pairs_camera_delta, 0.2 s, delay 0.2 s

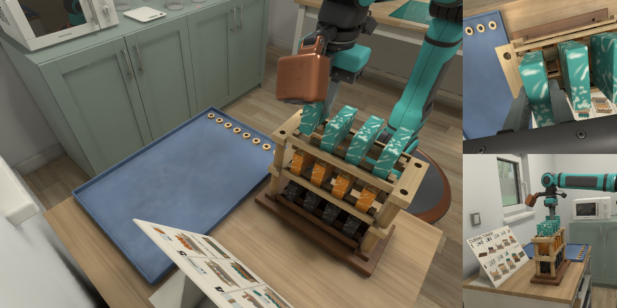R 174 -100 549, 1 71 70, 75 46 -47, 25. Camera 1436, -1 -71 -70

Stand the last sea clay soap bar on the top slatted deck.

position x=-1 y=+11 z=+11 grip=-24
